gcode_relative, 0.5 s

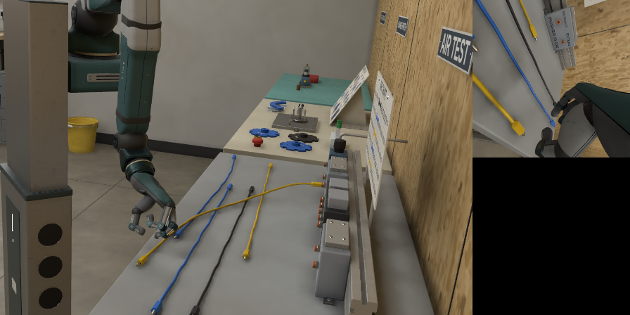R 4 -466 62, -47 -34 -81, 51 -86 7, 14, tips 17 27 106, 17 67 108, 6 44 74. Base. Camera -502 -1451 582, 57 77 -28, 82 -57 9

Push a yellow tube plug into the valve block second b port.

G91 G1 X-16.7 Y0.3 Z-16.5 A2.2 B3.2 C1.5 S14.0
